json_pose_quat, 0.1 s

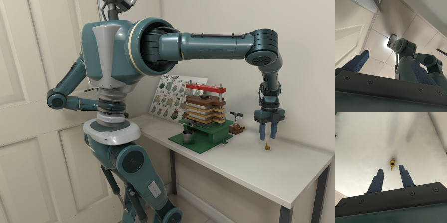R 473 -404 832, -1 -1 -100, 89 -46 0, 40. L 119 270 716, -3 -11 -99, 29 -95 9, 110. Base. Camera -377 -803 1239, 59 75 -30, 77 -63 -7
{"right": {"position": [0.473, -0.404, 0.832], "rotation": [0.002, 0.856, 0.518, -0.006], "gripper": 0.040}, "left": {"position": [0.119, 0.270, 0.716], "rotation": [0.050, 0.988, 0.145, -0.023], "gripper": 0.110}, "base": [0.000, 0.000, 0.000]}

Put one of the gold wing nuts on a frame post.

{"right": {"position": [0.475, -0.405, 0.829], "rotation": [0.004, 0.856, 0.518, -0.005]}, "left": {"rotation": [0.051, 0.988, 0.146, -0.022]}}
